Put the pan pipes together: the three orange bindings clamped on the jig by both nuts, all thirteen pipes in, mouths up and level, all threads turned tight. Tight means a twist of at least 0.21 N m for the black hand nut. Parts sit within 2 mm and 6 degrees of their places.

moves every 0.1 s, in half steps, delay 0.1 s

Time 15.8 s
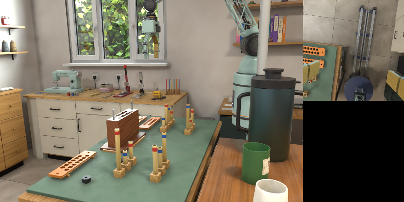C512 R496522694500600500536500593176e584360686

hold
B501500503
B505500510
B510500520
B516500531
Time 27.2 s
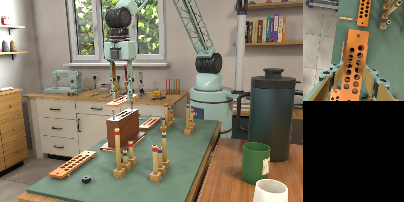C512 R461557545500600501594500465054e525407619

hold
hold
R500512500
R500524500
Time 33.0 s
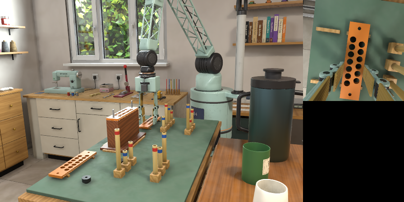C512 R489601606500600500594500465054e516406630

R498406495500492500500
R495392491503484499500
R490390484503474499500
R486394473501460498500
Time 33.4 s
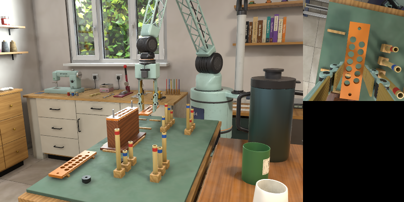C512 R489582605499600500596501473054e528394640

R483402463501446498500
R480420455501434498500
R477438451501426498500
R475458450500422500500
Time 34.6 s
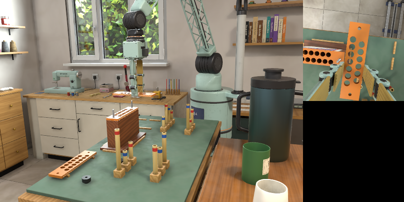C512 R475556577500600501531499595054e536391640

R477492451498424499500
R477492451500424500500
R477492451499422502500
R477492451497422501500
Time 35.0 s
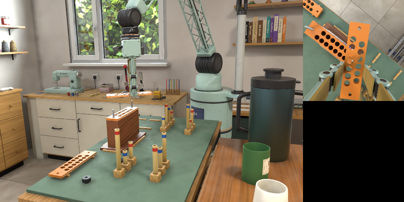C512 R471554567501600501476499597054e533395634

R477492451497424501500
R477492451497424501500
R479498452497424501500
R478506454497428501500
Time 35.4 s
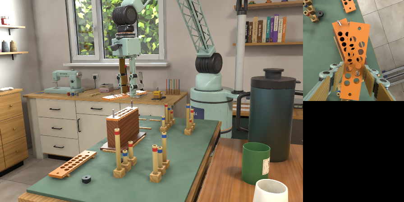C512 R466552557501600501428500570054e530399629

R481518457497434501500
R485524471497456501500
R494522486499478502500
R499514497
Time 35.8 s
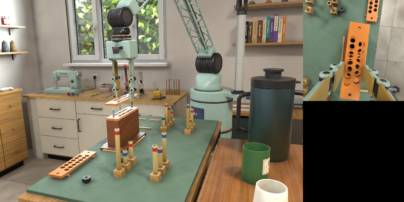C512 R463556549501600501407501537054e526404622

hold
hold
hold
R500510500
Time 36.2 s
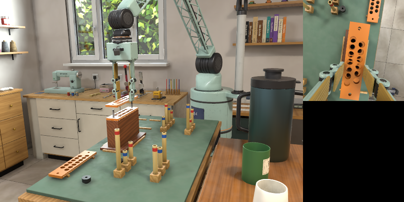C512 R463557549500600500406500535054e526405622

R499520502
R498526499499498502500
R500526500
R502536501
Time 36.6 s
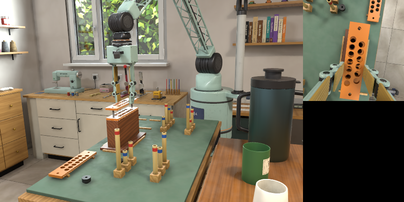C512 R462561549500600500406500535054e525406621

R500546500
R500540500
R500524500
R499510502
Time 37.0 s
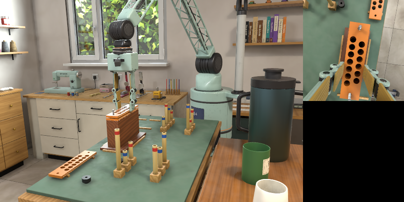C512 R463569549500600501406500534054e523409618

hold
R500502500
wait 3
R500502500500500500511
hold
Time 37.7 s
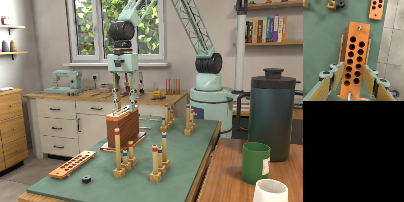C512 R463570549499600500406499534054e522409617

hold
hold
R500490500
R498472499
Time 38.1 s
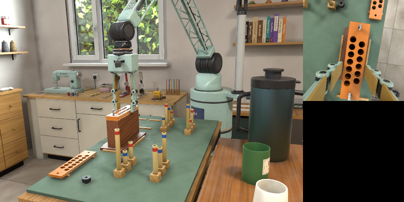C512 R463570549500600500406500534065e522409617

R491450487
R476434464
R459438438501502498504
R447458418
